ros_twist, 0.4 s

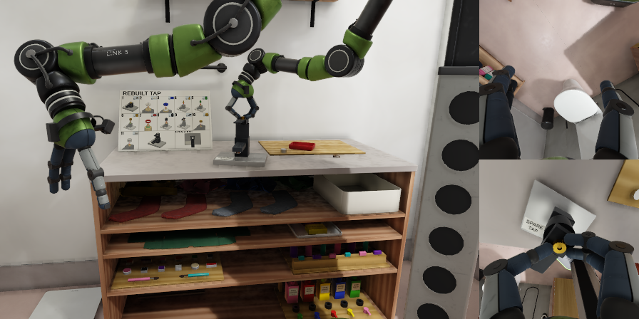R 632 -196 170, 0 -1 -100, -51 -86 1, 16, tips 0 -17 128, 12 15 130, -12 16 130. L 443 593 129, 0 0 -100, -100 0 0, 126, tips 0 75 145, 12 -74 147, -12 -74 147. Base. Camera -142 906 344, 56 -79 -24, -81 -58 1

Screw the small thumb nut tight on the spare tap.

right_twist: {linear: {x: -0.002, y: 0.000, z: 0.000}, angular: {x: 0.01, y: 0.01, z: 1.62}}
right_gripper: {position: 0.011}
right_thumb: {thumb_x: 0.000, thumb_y: 0.006, thumb_z: 0.004}
right_index: {index_x: 0.000, index_y: -0.007, index_z: 0.002}
right_middle: {middle_x: 0.000, middle_y: -0.011, middle_z: 0.002}
left_twist: {linear: {x: 0.000, y: 0.000, z: 0.000}, angular: {x: 0.00, y: 0.00, z: 0.00}}
left_gripper: {position: 0.126}
left_thumb: {thumb_x: 0.000, thumb_y: 0.000, thumb_z: 0.000}
left_index: {index_x: 0.000, index_y: 0.000, index_z: 0.000}
left_middle: {middle_x: 0.000, middle_y: 0.000, middle_z: 0.000}
cmd_vel: {linear: {x: 0.000, y: 0.000}, angular: {z: 0.000}}
